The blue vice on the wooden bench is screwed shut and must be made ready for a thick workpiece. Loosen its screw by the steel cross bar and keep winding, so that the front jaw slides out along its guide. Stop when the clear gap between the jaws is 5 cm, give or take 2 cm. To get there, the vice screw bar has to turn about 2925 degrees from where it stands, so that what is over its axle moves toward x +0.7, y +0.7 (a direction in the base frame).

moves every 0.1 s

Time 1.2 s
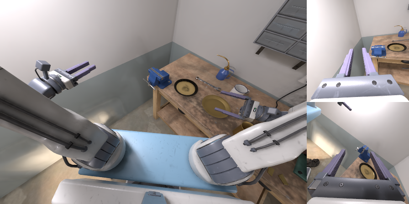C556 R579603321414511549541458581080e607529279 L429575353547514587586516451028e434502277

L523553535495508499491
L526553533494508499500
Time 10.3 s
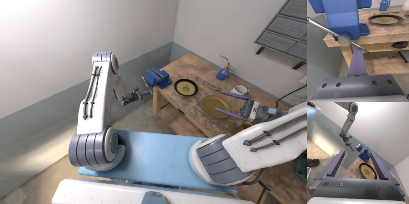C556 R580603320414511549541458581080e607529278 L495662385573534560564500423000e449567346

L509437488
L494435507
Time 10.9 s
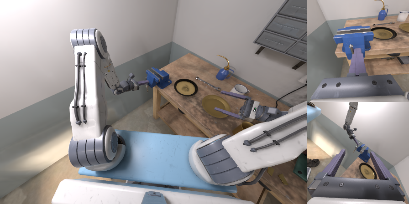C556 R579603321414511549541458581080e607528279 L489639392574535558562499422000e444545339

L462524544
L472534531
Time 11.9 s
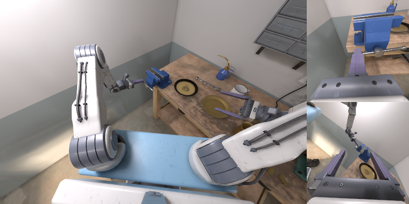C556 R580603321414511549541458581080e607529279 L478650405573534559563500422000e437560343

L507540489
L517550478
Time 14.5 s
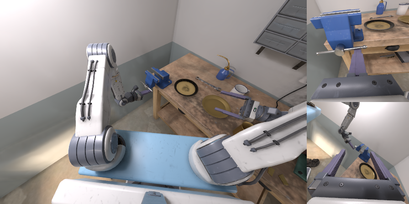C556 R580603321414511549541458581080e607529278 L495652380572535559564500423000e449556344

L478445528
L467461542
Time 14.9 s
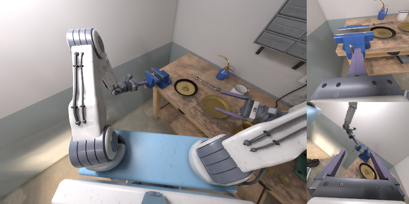C556 R579603321414511549541458581080e607529279 L486639391574536558562499422000e442545338

R500500500 L463532544
L473552530
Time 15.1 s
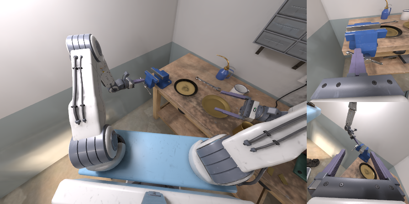C556 R579603321414511549541458581080e607529279 L480643399574534558562499421000e438551340

L489562509
L505564490
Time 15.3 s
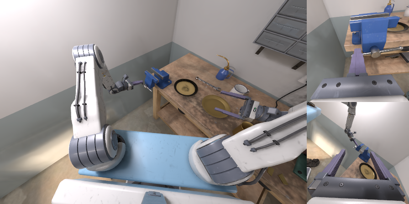C556 R579603321414511549541458581080e607529279 L478652402574533558562499421000e436561343

L519555472
L532540456
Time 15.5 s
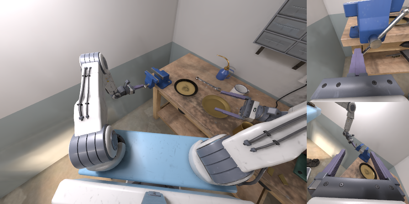C556 R580603321414511549541458581080e607529279 L480662398574533559563500422000e437570345

L539514449
L541490448
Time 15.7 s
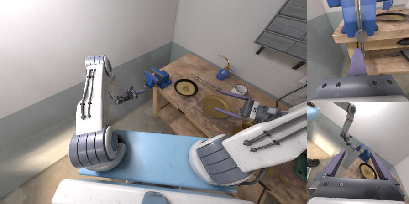C556 R580603321414511549541458581080e607529279 L486666391573533560564500423000e440572346

R500500500 L536467455
L526448467
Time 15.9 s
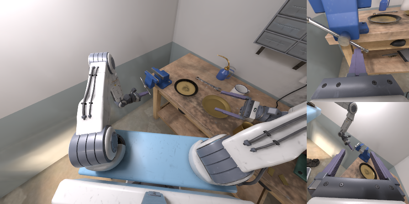C556 R580603320414511549541458581080e607529278 L490663384572534560564500423000e445567346

L510438488
L495435507
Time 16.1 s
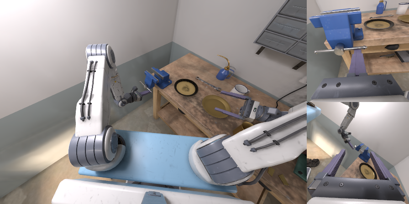C556 R580603321414511549541458581080e607529278 L494652379572535560564500423000e448556344

L479444526
L468458540
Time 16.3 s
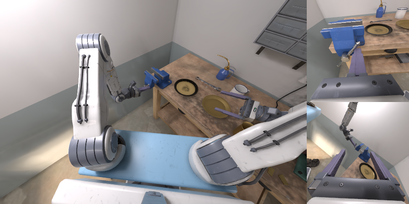C556 R580603321414511549541458581080e607529279 L491643382573535559563499423000e446547340

L460483548
L458507551
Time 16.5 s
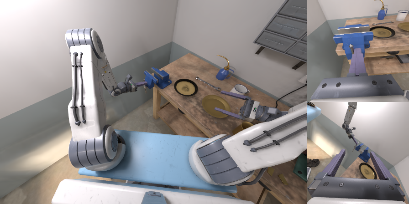C556 R580603321414511549541458581080e607529279 L486639389574535558562499422000e441544338

R500500500 L462530545
L470549533
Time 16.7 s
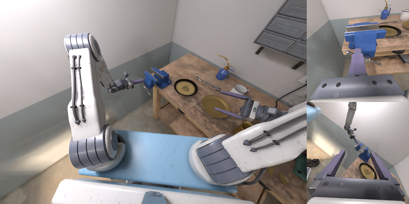C556 R579603321414511549541458581080e607529279 L479642397574534558562499421000e437550340

L487561511
L503564492
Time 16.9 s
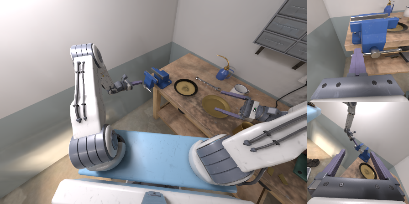C556 R580603321414511549541458581080e607529279 L476652401574533558562499421000e435560343

L518557474
L530543459
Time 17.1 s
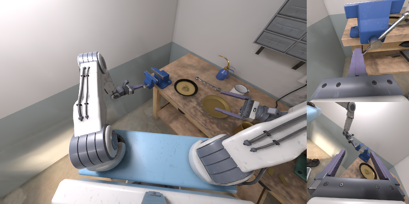C556 R580603321414511549541458581080e607529279 L478662398574533559563499422000e435569345

L538518450
R500499500 L541493448
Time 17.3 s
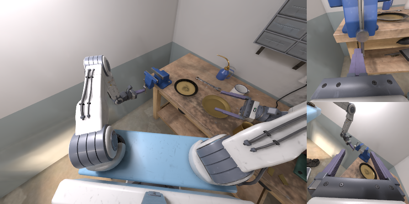C556 R580603321414511549541458581080e607529279 L484666390573533560564500423000e439572346

L536470453
L528451464
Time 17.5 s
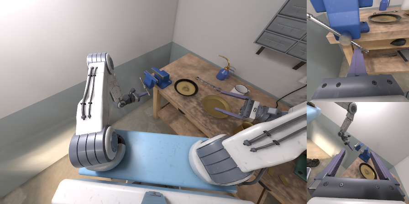C556 R580603321414511549541458581080e607529279 L490662382572534560564500423000e444567346

L512439485
L497435504
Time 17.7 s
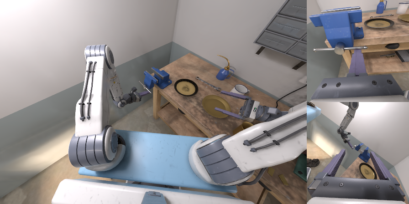C556 R580603321414511549541458581080e607528278 L492655378572535560564500423000e446557344

L482442523
L470455538
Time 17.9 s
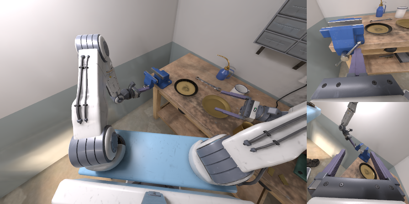C556 R580603321414511549541458581080e607528279 L490643381573536559563499423000e445547340

L462479548
L458503551
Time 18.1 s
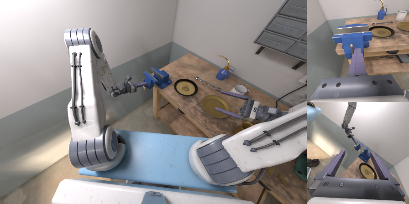C556 R580603321414511549541458581080e607528279 L485639388573536558562499422000e441544338

L462527546
R500501500 L468546537
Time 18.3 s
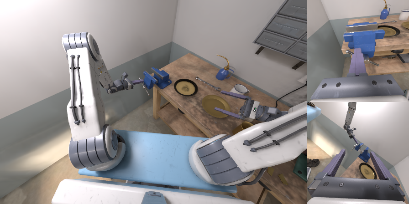C556 R579603321414511549541458581080e607528279 L478642396574535558562499422000e436549339

L482555518
L493551504
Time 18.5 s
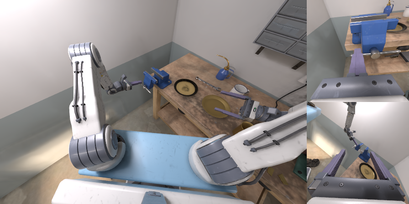C556 R580603321414511549541458581080e607529279 L475651400574533558562499421000e434559342

L499538498
L501522496
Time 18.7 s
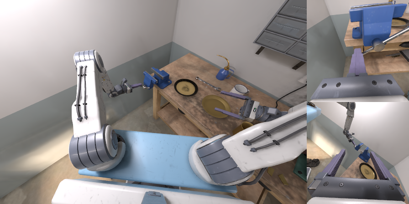C556 R580603321414511549541458581080e607529279 L475658400574533559563499422000e433566344

R500499500 L501509498
hold
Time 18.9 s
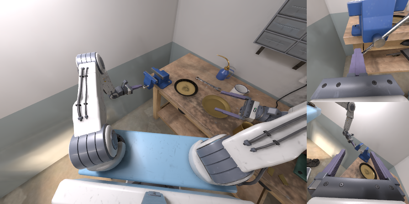C556 R580603320414511549541458581080e607529279 L475660399573534559563500422000e433568344

hold
R499500500 L500501500
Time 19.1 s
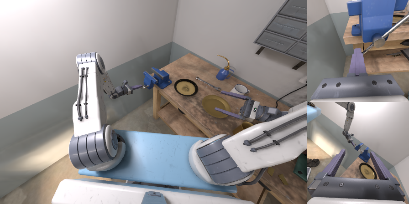C556 R580603321414511549541458581080e607529279 L475660399573534559563500422000e433568344

hold
hold
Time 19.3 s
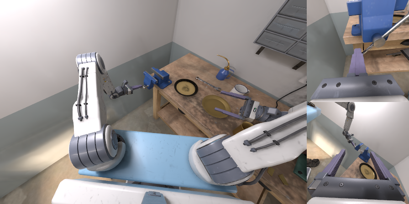C556 R579603321414511549541458581080e607529279 L475660399573534559563500422000e433568344

L495498495
L486493488
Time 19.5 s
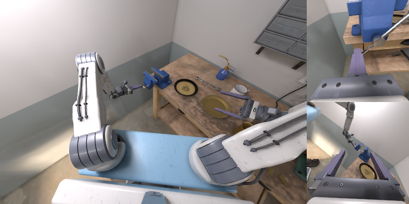C556 R579603320414511549541458581080e607528279 L474660399573534559563500422000e433568344

L475487479
L466480472500500500540
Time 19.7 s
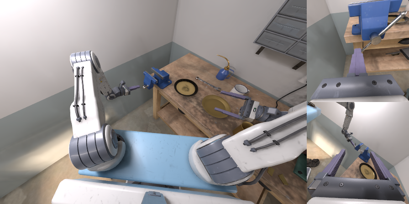C556 R579603321414511549541458581080e607529279 L469658395573534559563500422000e430565342

L461474468500500500540
L459469466500500500540
